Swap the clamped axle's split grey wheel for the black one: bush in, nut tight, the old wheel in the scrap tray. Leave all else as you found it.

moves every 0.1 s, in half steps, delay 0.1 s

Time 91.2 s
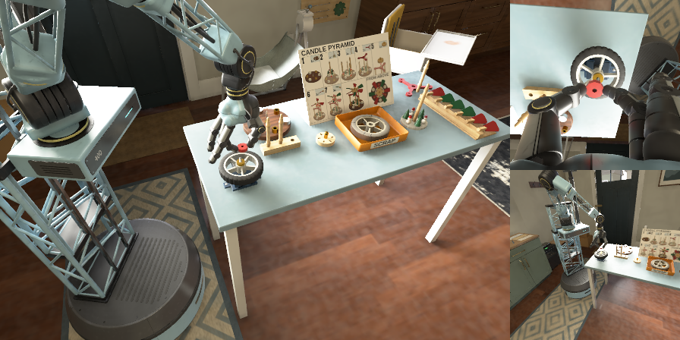C545 R486664441500600500408500461027t500473675i530605672m500523677r470594676e430517376

hold
R500506500500500500500
hold
hold
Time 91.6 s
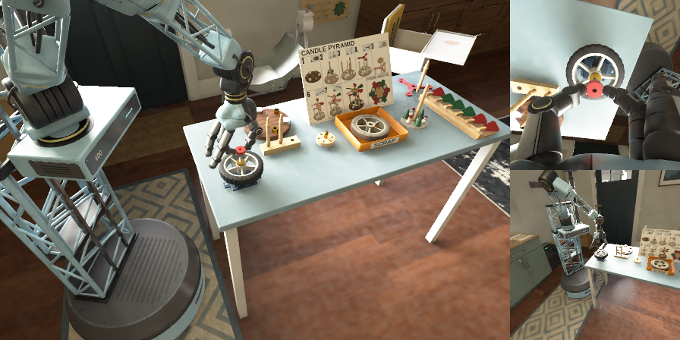C545 R485666441500600500411500454027t500473675i530605672m500523677r470594676e431519375

R500514500
R497524499
R498526501
R498520501
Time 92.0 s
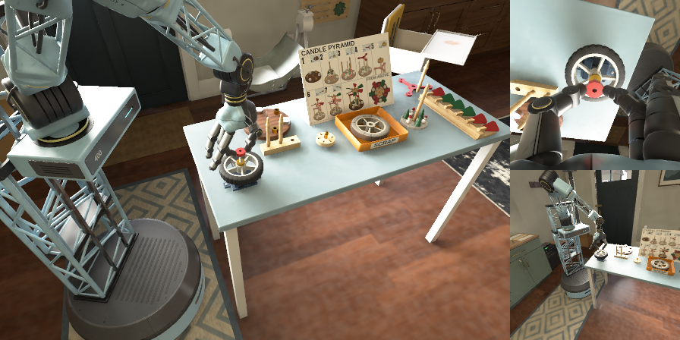C545 R485669441500600500411500454027t500473675i530605672m500523677r470594676e433520375

R498514501
R499512498
R500512500
R500512500
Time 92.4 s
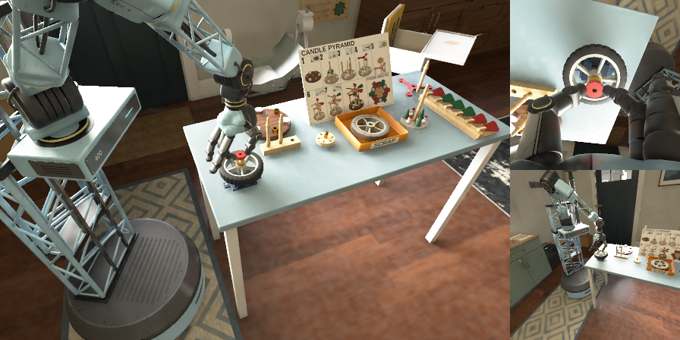C545 R485672441500600500411500454027t500473675i530605672m500523677r470594676e435522375

hold
hold
hold
R501506502t500523491m500466484
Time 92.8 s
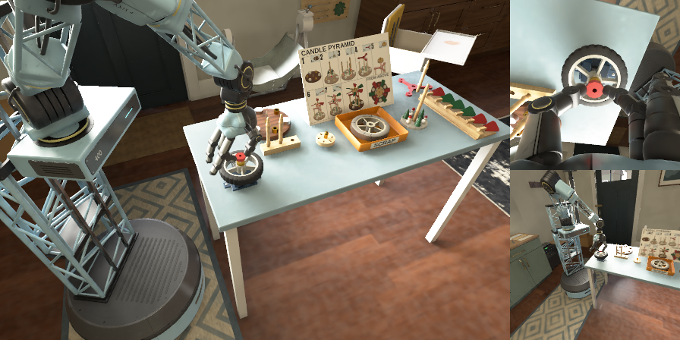C545 R485673441500600500411500454027t500473675i530605672m500523677r470594676e436522375

R502510499499502498500t500524491m500464483
R502512499
R500510500500508500500
R500508500500540500500t500523491e501492513
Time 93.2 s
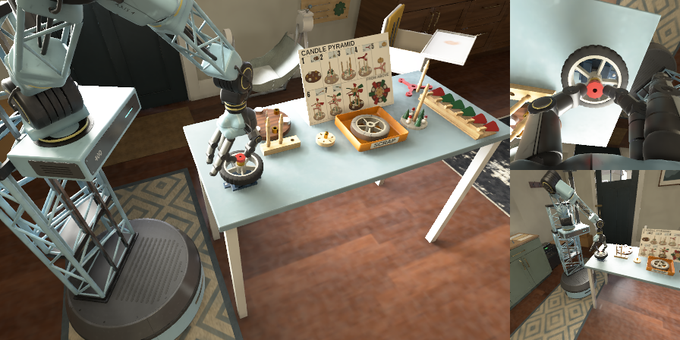C545 R485674441500600500411500455026t500474675i530605672m500524677r470594676e437523376

R502504499500574500500
R503504501500592500500t500522491m500465484
R502504499500596500500
R502504499499598498500
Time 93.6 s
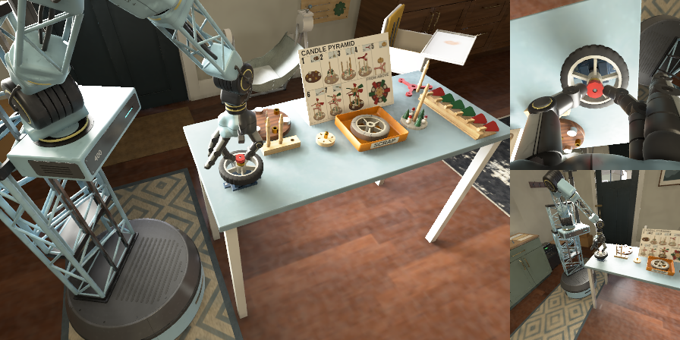C545 R485675441500600500400500499026t500474675i530605672m500524677r470594676e437519382

R500504500499600498500
R500504500500602500500
R502504499500602500500
R502504499500600500500
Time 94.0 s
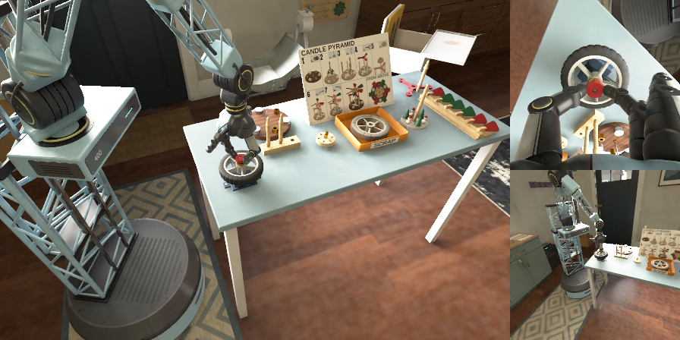C545 R485675441500600500425500566026t500474675i530605672m500523677r470594676e435513394

R502504499499602498500
R502504499499604498500
R502504499500606500500
R502504499500606500500
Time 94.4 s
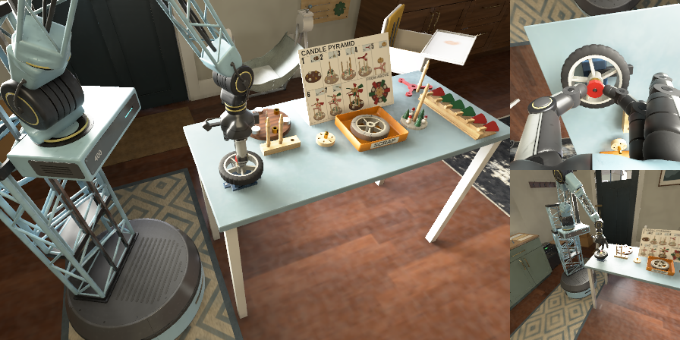C545 R485675441500600500492500600026t500474675i530605672m500523677r470594676e434509406

R502504499498606501500
R503504501498608501500
R502504499500610500500
R502504499499610498500
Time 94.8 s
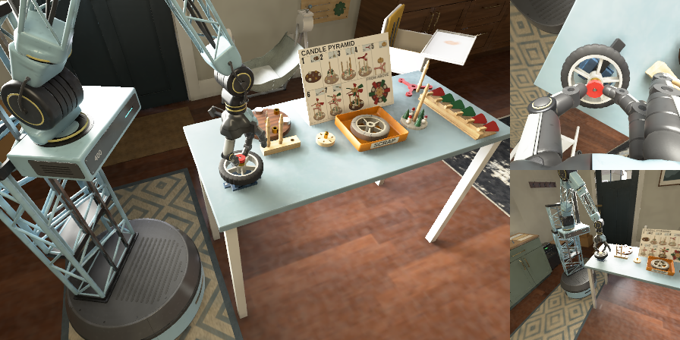C545 R485675441500600500565500576026t500474675i530605672m500523677r470594676e433506416

R502504499497612499500
R502502499498614501500e495494544
R502502499500614500500
R502504499500616500500
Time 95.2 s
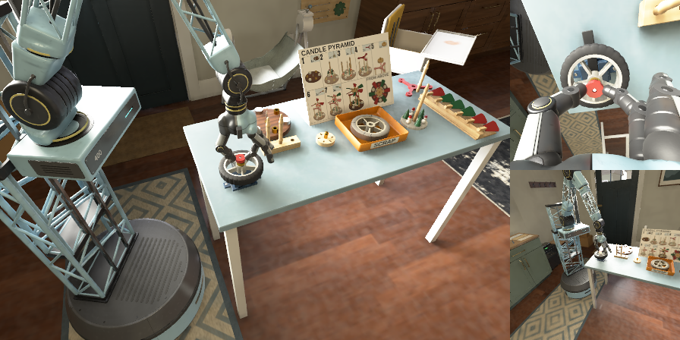C545 R485675441500600500600500503026t500473675i530605672m500523677r470594676e432505427

R500504500500616500500
R500504500500616500500
R500504500500616500500
R500504500498618501500
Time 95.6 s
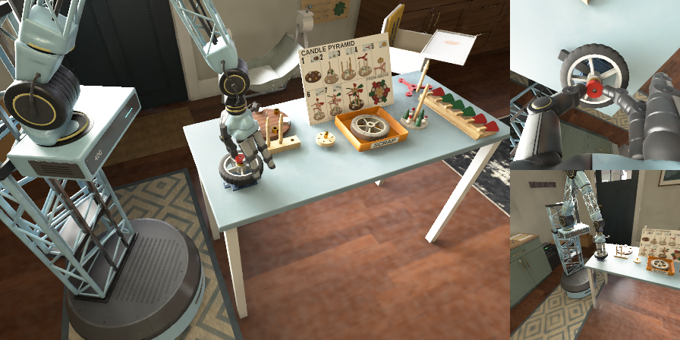C545 R485675441500600501567500426026t500473675i530605672m500523677r470594676e431504436

R502504499498616501500
R502504499499614498500
R500504500499612498500
R500504500500612500500
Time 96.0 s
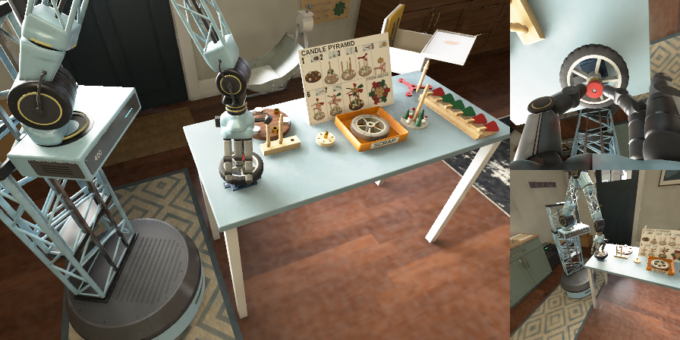C545 R485675441500600500488500401026t500473675i530605672m500523677r470594676e430505447

R502504499500612500500
R502504499500610500500
R502504499498610501500
R502504499498610501500e492512552
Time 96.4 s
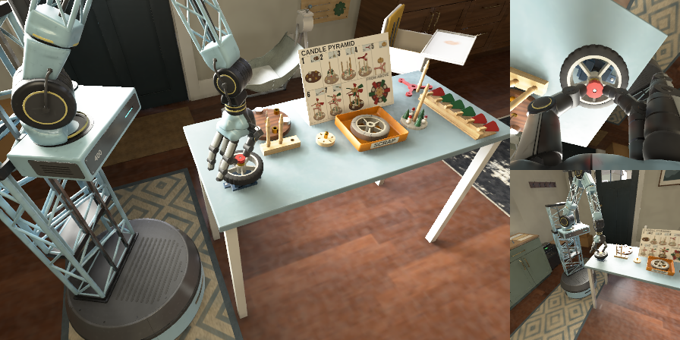C545 R485675441500600501419501442026t500473675i530605672m500523677r470594676e429507458

R503502501499608498500
R502502499499586498500
R502502499500544500500
R502504499500514500500
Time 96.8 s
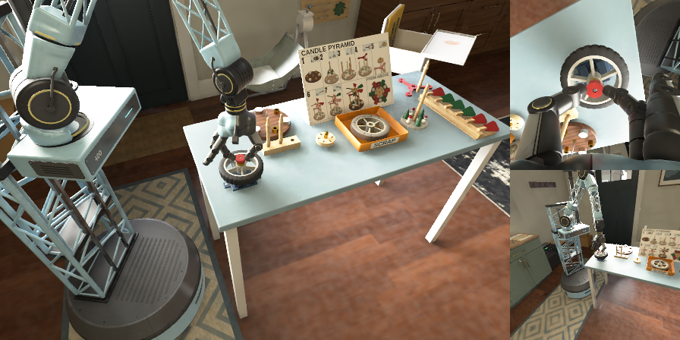C545 R485675441500600500401500513026t500474675i530605672m500523677r470594676e428510469

hold
R502502499
Rt500513496i500501499m500479493
R502502499500500500500t500501500i500501500m500498500
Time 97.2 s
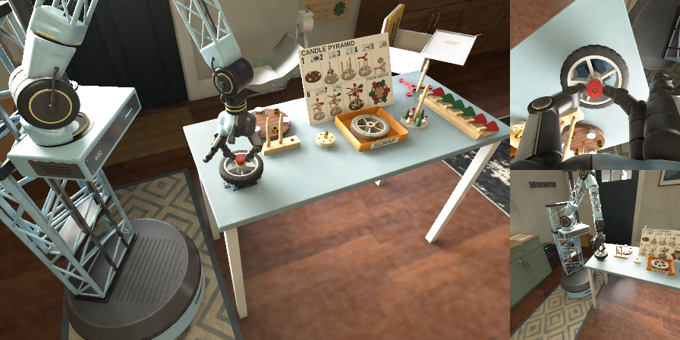C545 R485675441500600500402500519026t500474675i530605672m500523677r470594676e428510470

R502504499500498500500t500499500i500501500m500501500
R502504499500492500500
R500504500500468500500t500499499
R499504498500432500500t500499500m500499500
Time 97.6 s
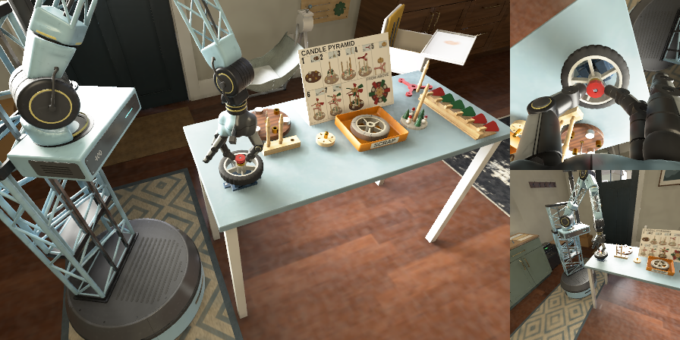C545 R485675441500600500401500514031t500472675i530605672m500527678r470594676e428510469

R499504498500406500500t500495500i500503498m500503499r500504498
R501502497500396500500t500492501i500511492m500507500r500514493
R500502500500392500500i500510493m500507500r500522488
R500502500501392502500t500496500i500515489m500504500r500518489
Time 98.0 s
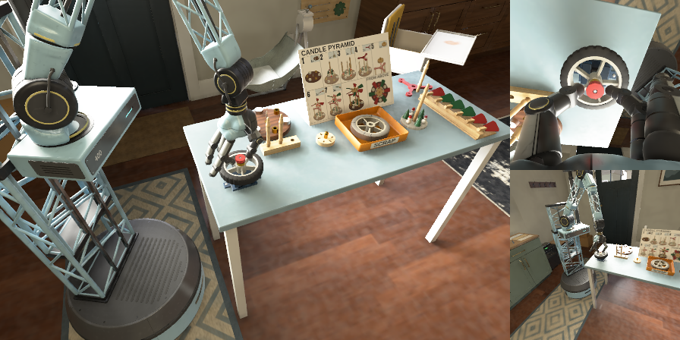C545 R485676441500600499415500448040t500467675i530608670m500531678r470602672e429508461

R500502500503392501500t500499500i500512490m500501500r500514491
R500502500503392501500i500508494r500510492
R499502498500390500500i500505496r500507494
R500502500500388500500i500505496r500503497
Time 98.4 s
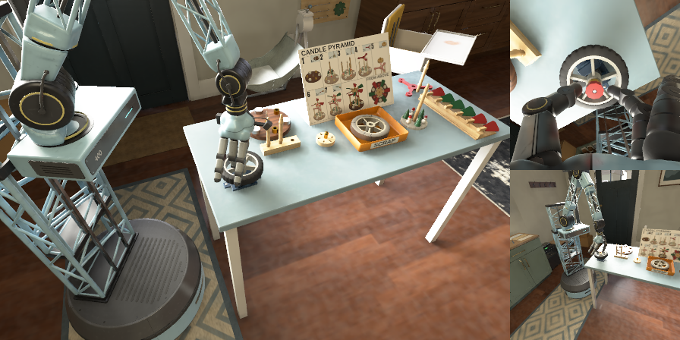C545 R485676441500600500480500402045t500465675i530618663m500533678r470621660e430506450

R500502500501388502500i500505495r500505496
R500502500503388501500i500504496r500505496
R500502500502388499500i500504496r500505496
R500502500500388500500
